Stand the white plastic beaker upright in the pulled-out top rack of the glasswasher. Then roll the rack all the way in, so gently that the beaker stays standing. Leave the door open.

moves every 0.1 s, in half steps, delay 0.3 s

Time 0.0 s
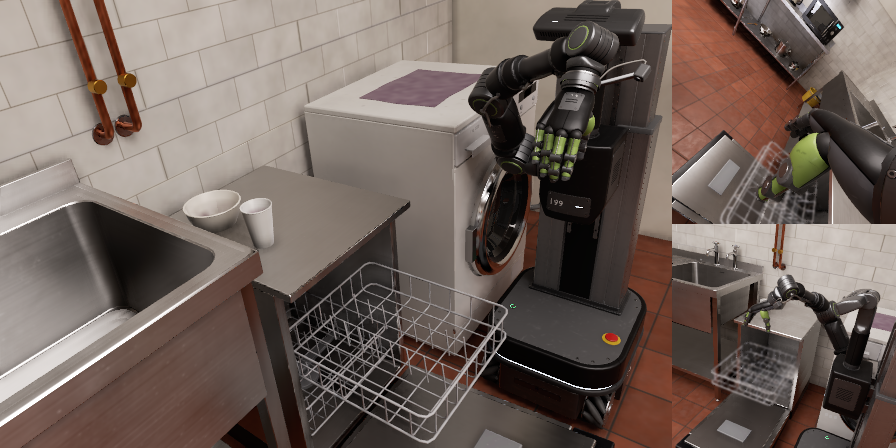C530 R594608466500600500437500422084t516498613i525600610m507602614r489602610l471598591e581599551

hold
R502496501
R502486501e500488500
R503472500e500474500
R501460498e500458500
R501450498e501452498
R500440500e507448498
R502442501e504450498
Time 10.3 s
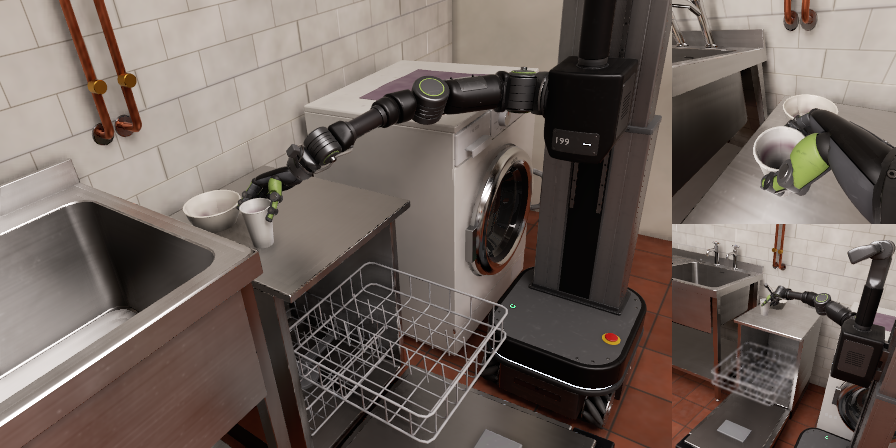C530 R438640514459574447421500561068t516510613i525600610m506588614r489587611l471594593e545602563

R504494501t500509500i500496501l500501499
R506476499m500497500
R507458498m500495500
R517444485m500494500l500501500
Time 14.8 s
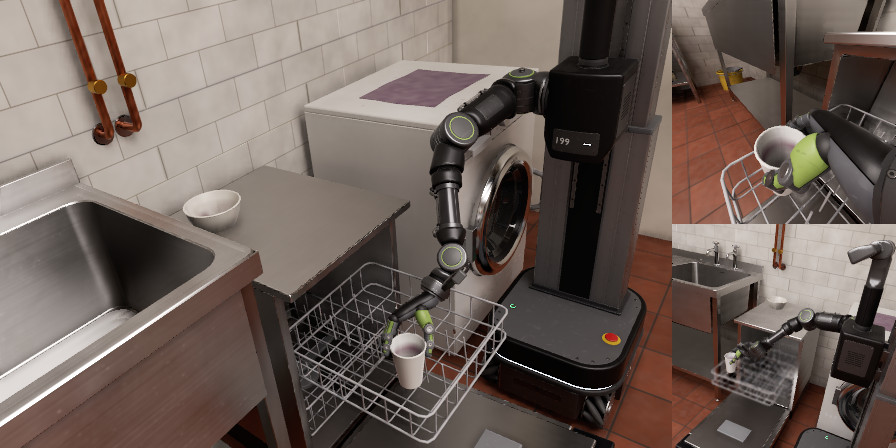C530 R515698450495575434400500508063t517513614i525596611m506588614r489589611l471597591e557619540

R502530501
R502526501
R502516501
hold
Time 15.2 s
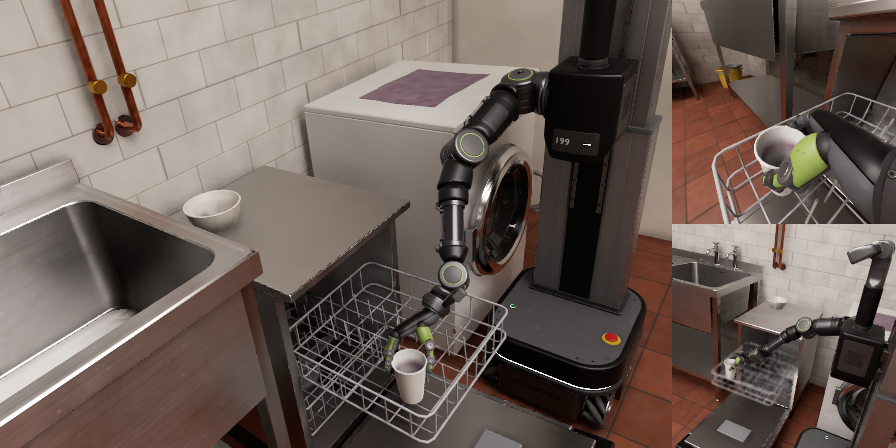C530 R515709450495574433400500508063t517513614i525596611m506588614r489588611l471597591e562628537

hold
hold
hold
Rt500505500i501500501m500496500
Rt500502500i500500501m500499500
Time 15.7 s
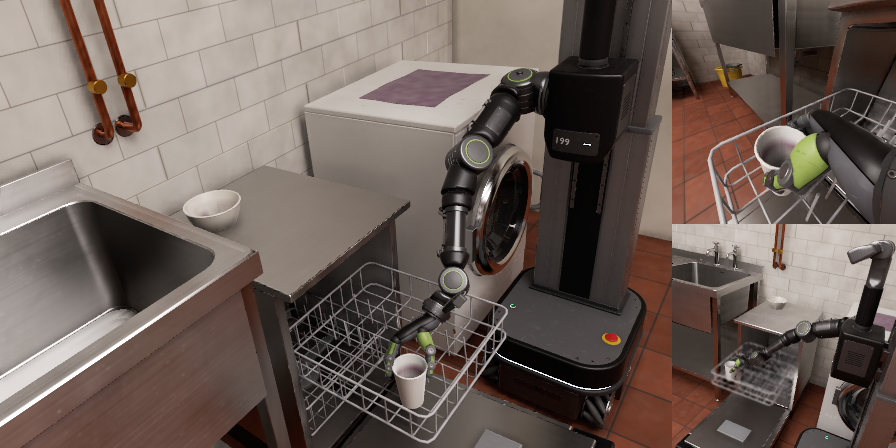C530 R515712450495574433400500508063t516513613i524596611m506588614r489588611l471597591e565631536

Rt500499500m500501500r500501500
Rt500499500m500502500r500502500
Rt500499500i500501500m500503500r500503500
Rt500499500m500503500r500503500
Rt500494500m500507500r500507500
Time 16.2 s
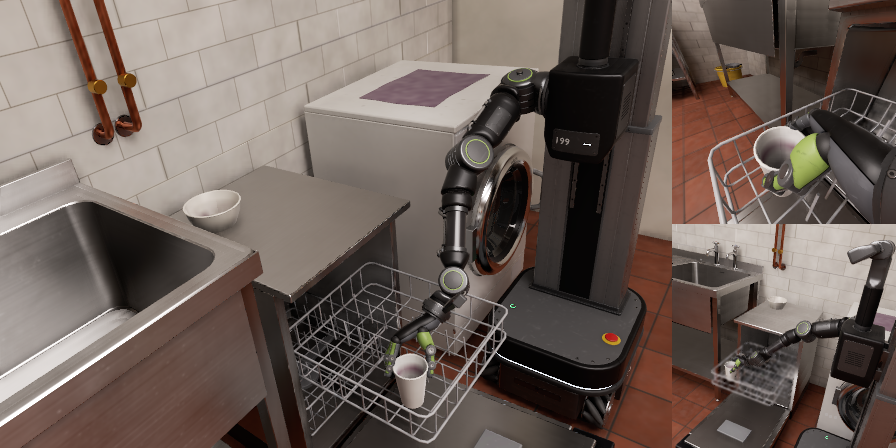C530 R515712450495574433400500508066t516510613i525597611m506588614r489588611l471597591e565631536

Rt501487500m500511500r500509499
Rt500489500i500502500m500510500
Rt500494500
R502494501
R501476511r500501500
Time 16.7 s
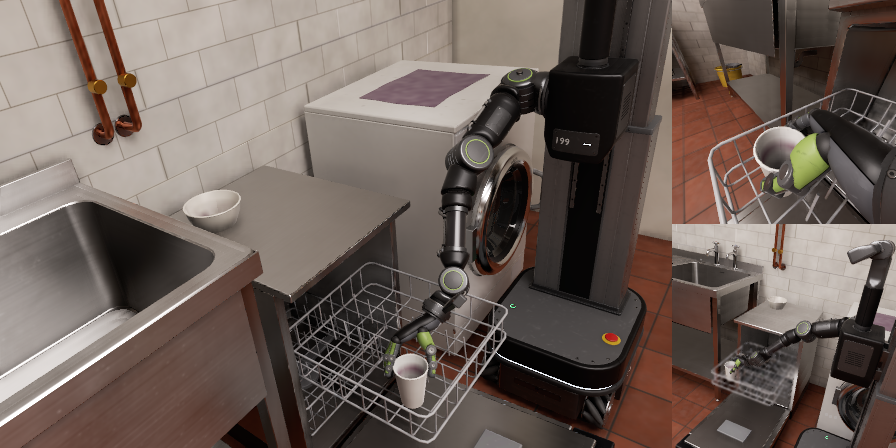C530 R515712450495574433400500508073t516507613i525598610m506594615r489595611l471597591e565631536

R503454525i500502499
R506434538r500501500e436430548
R519430541502498501500r500502500
R547438527509490505500
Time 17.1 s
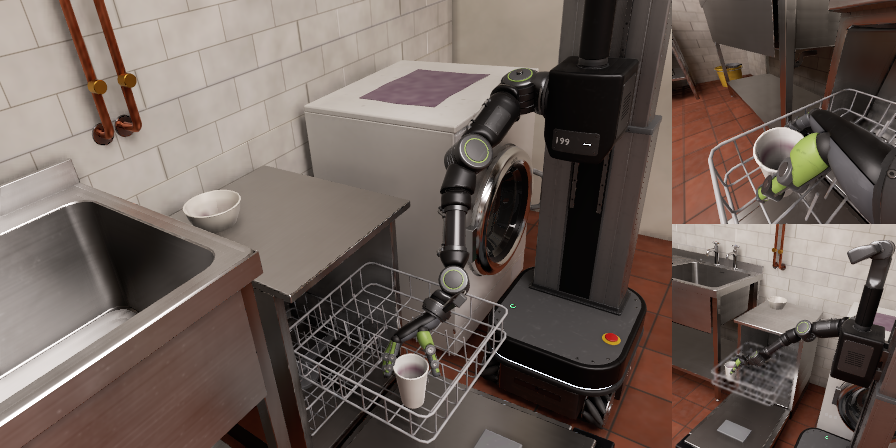C530 R515711451495575434400500508084t516498613i525598610m506602615r489600610l471597591e563630537

R577456513518480509500
R605474497524474514500
R617486491527472517500
R626490486530472517500
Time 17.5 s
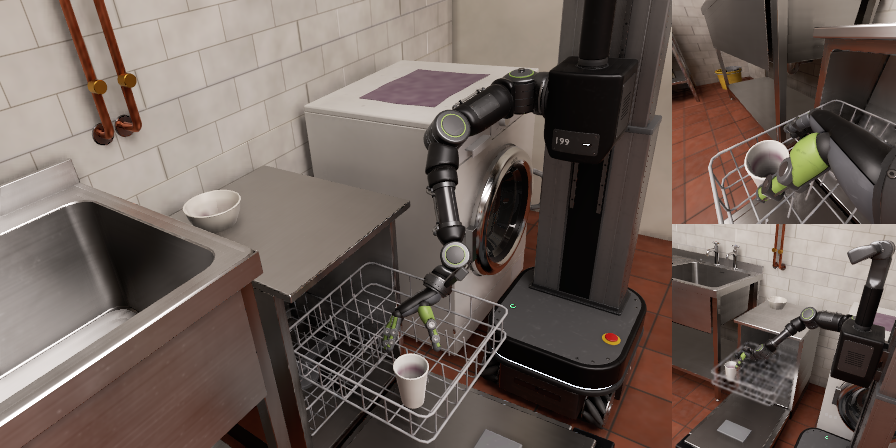C530 R518699458495576435400499506084t516498614i524597611m506602615r489601610l471597591e553617545

R628492484530472517500
R625492485529472515500
R624498486529472515500e539492454
R607508488527472517500e541502456
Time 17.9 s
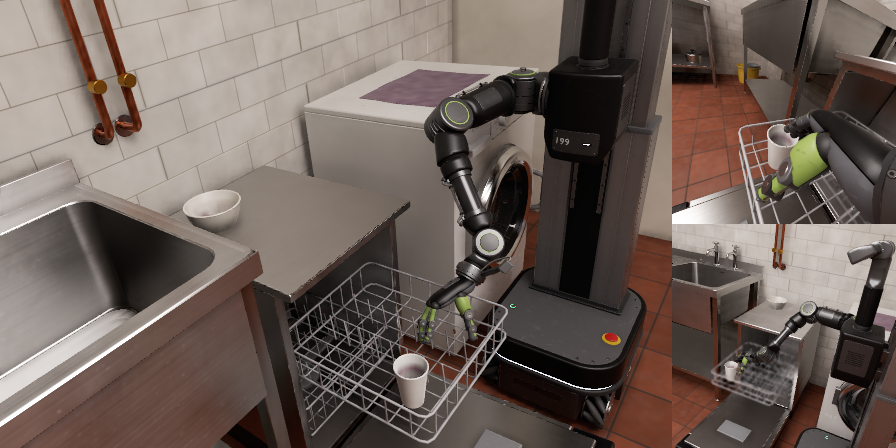C530 R539695457497585448401489488084t516498614i524597611m506602615r489600610l471597591e555609541

R590524490526474516500
R562536490526474516500
R545546492529472515500
R525558494529472515500
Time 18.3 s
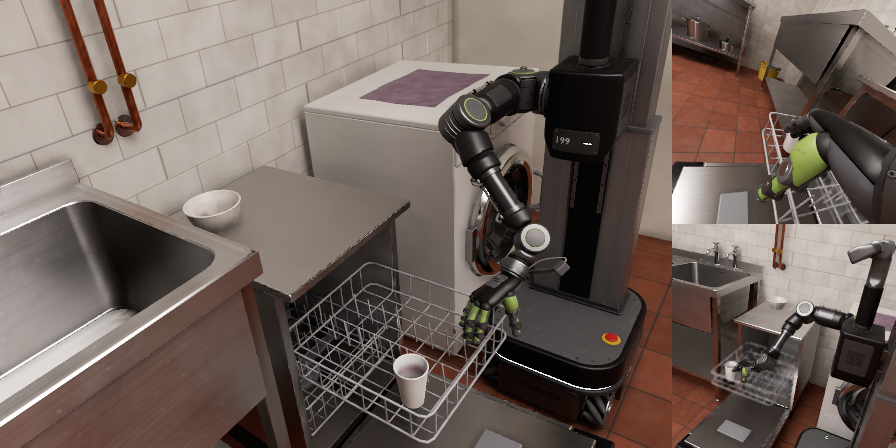C530 R562695454496593465407483468084t516498614i524597611m506602615r489601610l471597591e562607532

R515568497529472515500
R507576498527472517500
R504580498527472517500
R503574500524476514500
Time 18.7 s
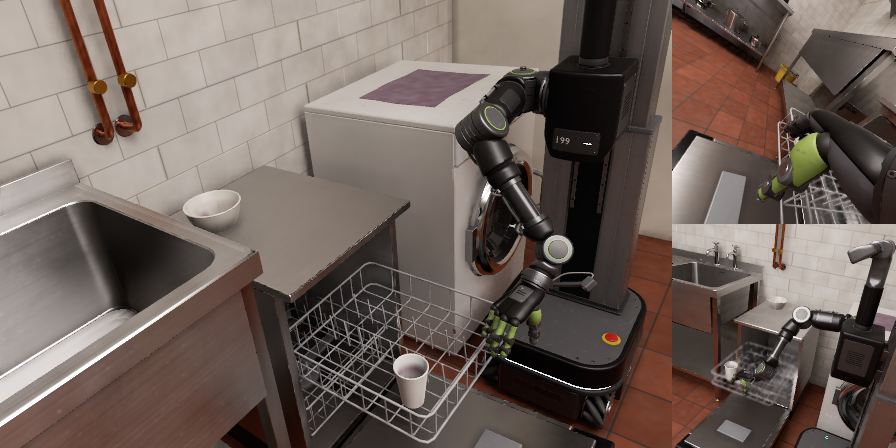C530 R571704453490598481416482448084t516498614i524597611m506602615r489601610l471597591e570611526

R503560500521480512500
R500534500512488507500
hold
R500500500
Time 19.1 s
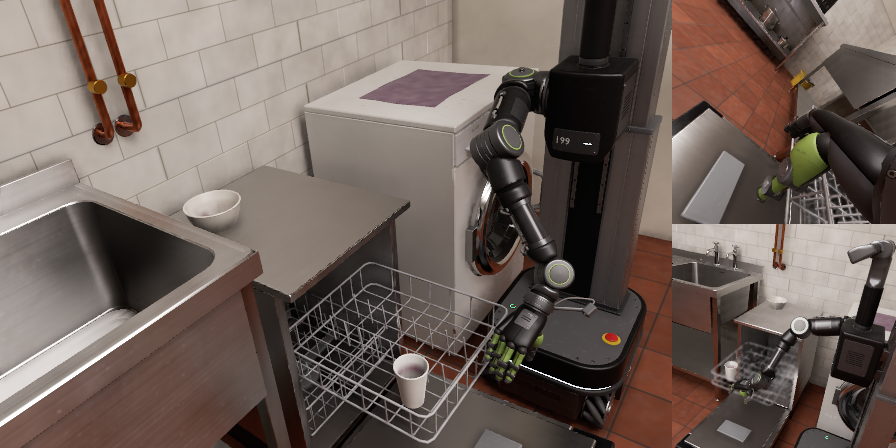C530 R572718453483598495427484433084t516498614i524597611m506602615r489601610l471597591e578621523

hold
hold
R491498508
R482498516
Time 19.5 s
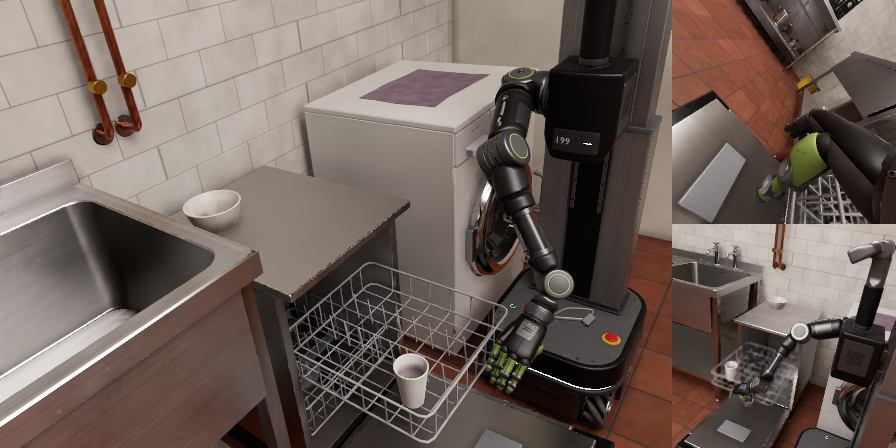C530 R572724453479598501433487427084t516498614i524598611m506602615r489601610l471597591e580625522

R471498523
R471500523
R467500525500504503500
R462500526500510503500
R450502534502516504500
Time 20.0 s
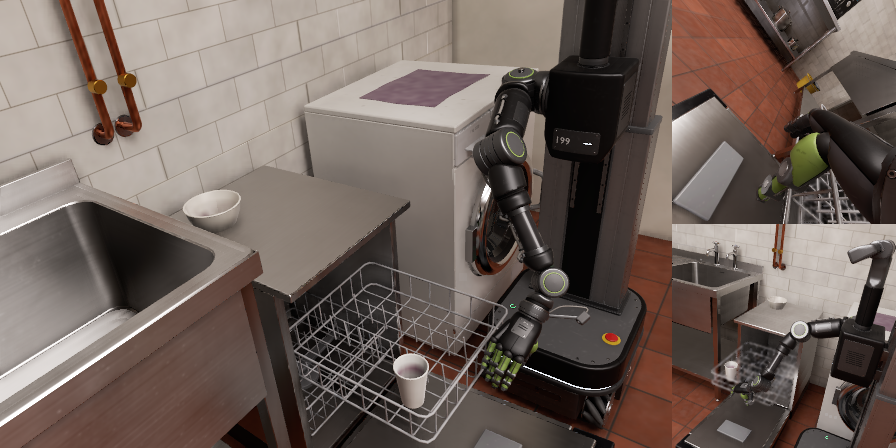C530 R569724455479598501433487427084t516498614i525598610m506602615r489601610l471597591e578624523

R438502540501520506500
R427502547502522507500
R420502552502524507500
R415502555504526508500l499501500
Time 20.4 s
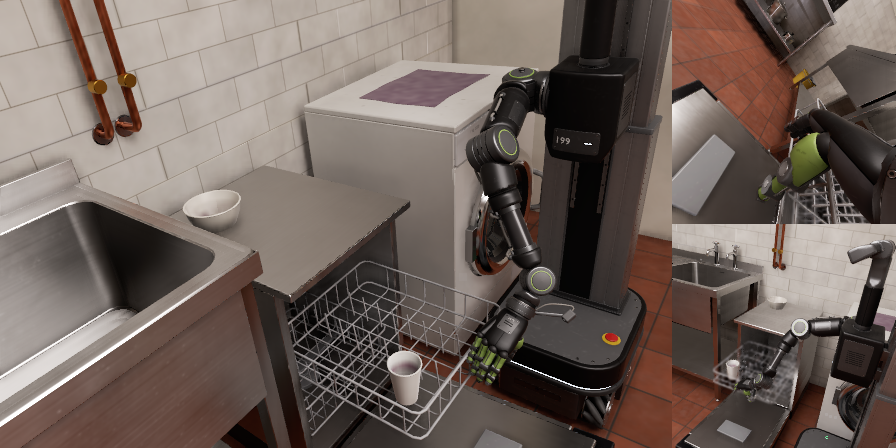C530 R562724460478598503430486430084t516498614i525598610m506602615r489601610l471597591e574622525

R415502555503528510500
R413500554504528508500
R415500555504526508500e473508524
R414500557504526508500
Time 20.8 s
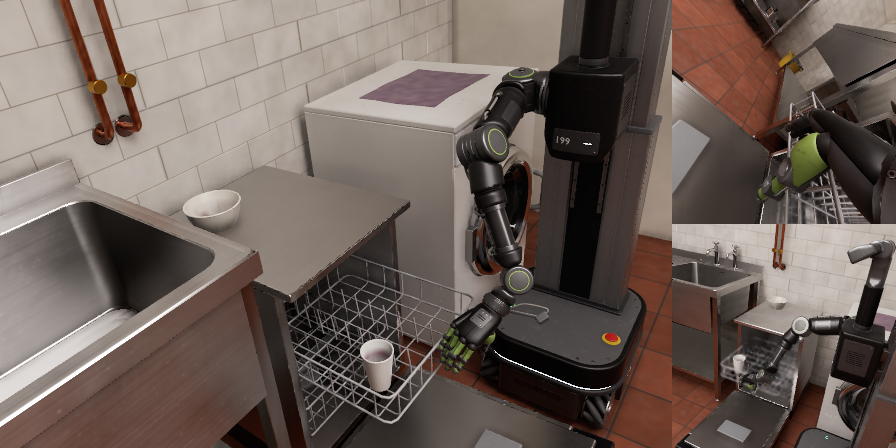C530 R547725470474596508421484441084t516498614i525598610m506602615r489601610l471597591e570622528

R415500555504526508500l498502499
R415498555505524507500
R415498555505524507500
R415496558505524507500
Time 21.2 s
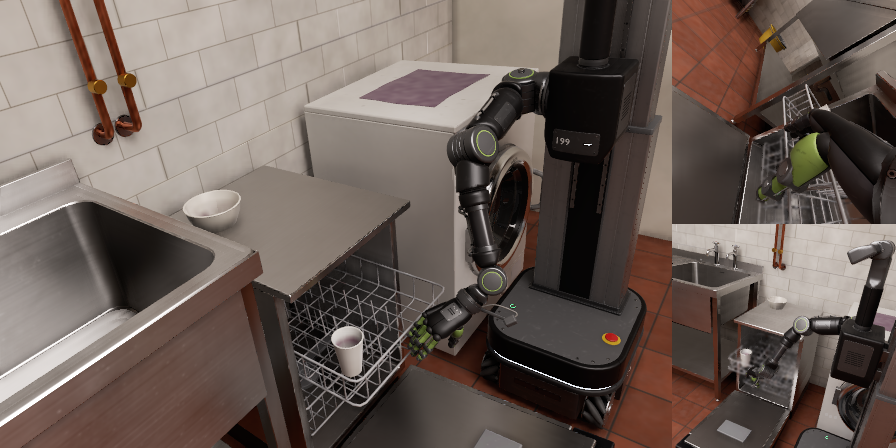C530 R530725480471595515412481456084t516498614i525599610m506602615r489601610l471597591e565624532

R418496557505524507500
R423496554503524505500
R430496549503522505500
R441496542503518505500
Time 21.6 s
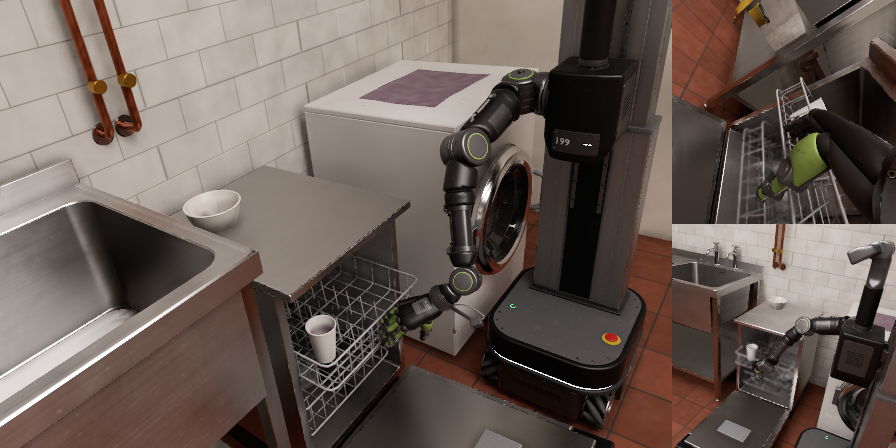C530 R514725492471593523407478470084t516498614i525599610m506602615r489601610l471598591e562626536

R450496534505514504500
R464496525503510502500l499500500
R473496522l500499500
R478496518
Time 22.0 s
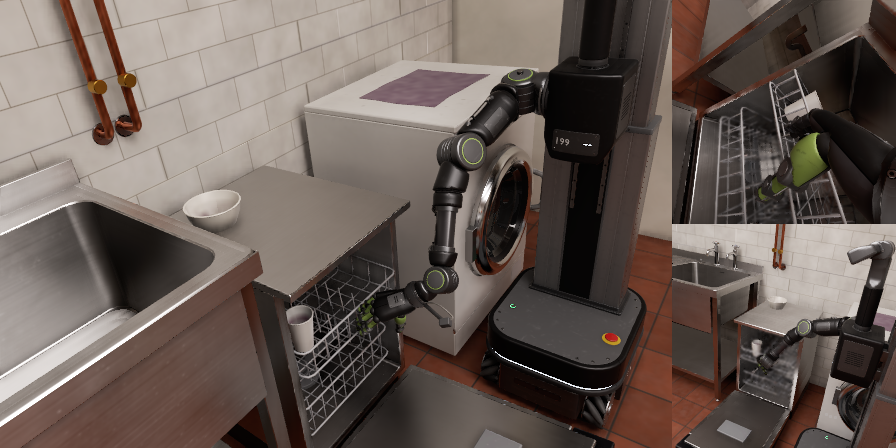C530 R502725500472591529405476482084t516498614i525599610m506602615r489601610l471598590e561630540

R481498518l500499501
R482498516l500499501
R483498515
R488498508
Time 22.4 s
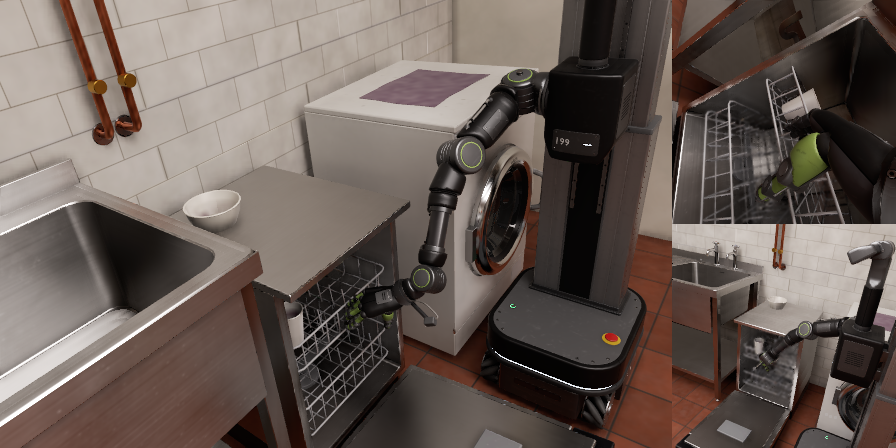C530 R494725506472590532404475487084t516498614i525599610m506602615r489601610l470597591e561632541

R492498507l499501499
Rr499504498l499503498
Rr498505498
Rr498506498l499503498
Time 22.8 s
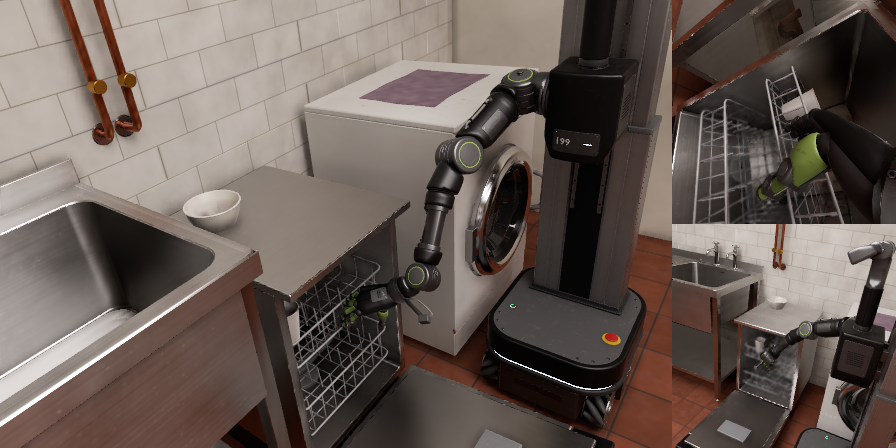C530 R491725508472590532404475486084t516498614i525599610m506602615r490599611l472595592e560632542

R508500496r498507497
R529500480r497508497l498504498
R555496457r497508497l498504497
R577490439r499503499l499503498
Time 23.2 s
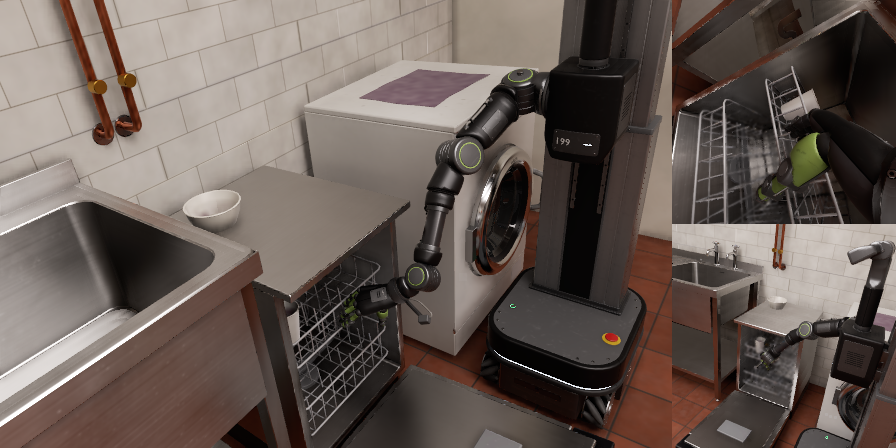C530 R491725508471590533404474486084t516498614i525599610m506602615r490598611l472594593e560633542

R584482434r501499500l500501499
R584478434
R575476442r501498501
R560480453
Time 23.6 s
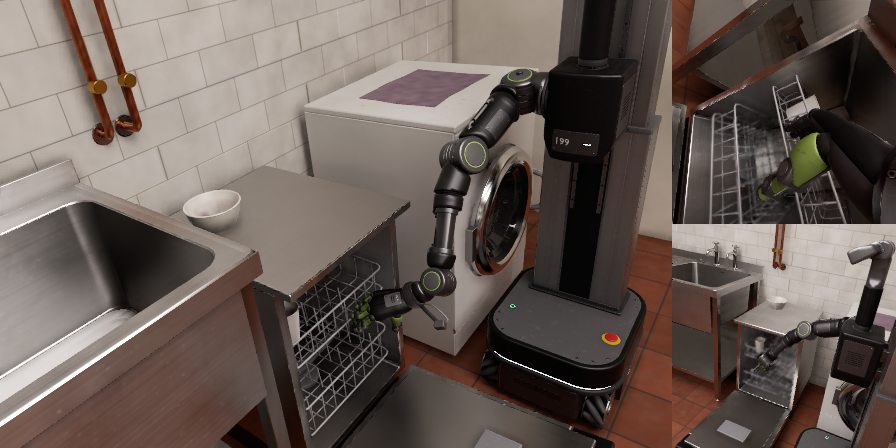C530 R502724500472590532404475487084t516498614i525599610m506602615r487605609l471596591e562632539

R538486472
R518494487
hold
hold
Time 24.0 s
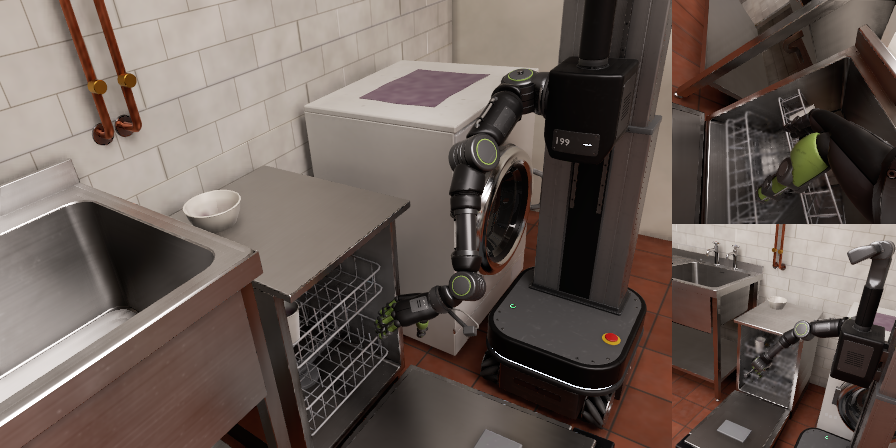C530 R513720490472590532404475487084t516498614i525599610m506602615r488603610l471595592e567629533

hold
hold
hold
hold
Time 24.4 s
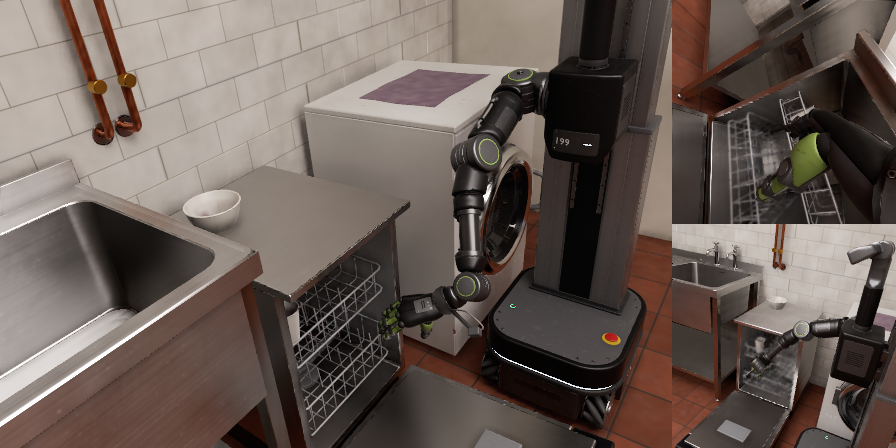C530 R516720488472590532404475487084t516498614i525599610m506602615r488602610l471596592e568629532

hold
hold
hold
hold
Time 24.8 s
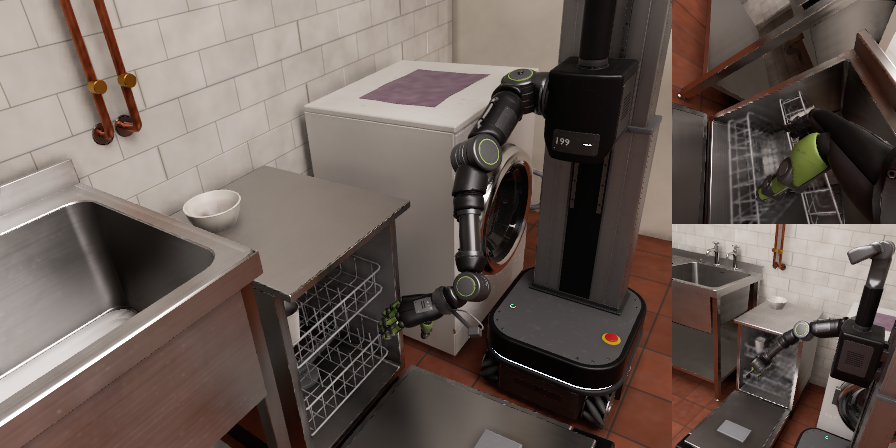C530 R516720488472590532404475487084t516498614i525599610m506602615r488602610l471596592e568629532

hold
hold
hold
hold
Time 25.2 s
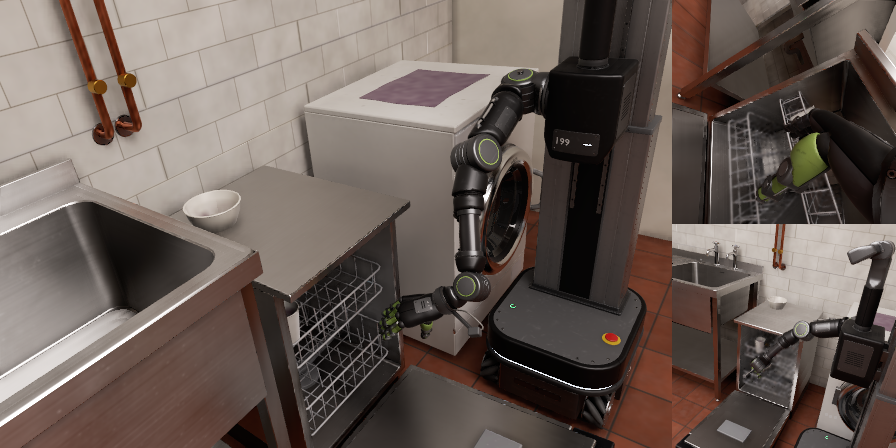C530 R516720488472590532404475487084t516498614i525599610m506602615r488602610l471596592e568629532

done
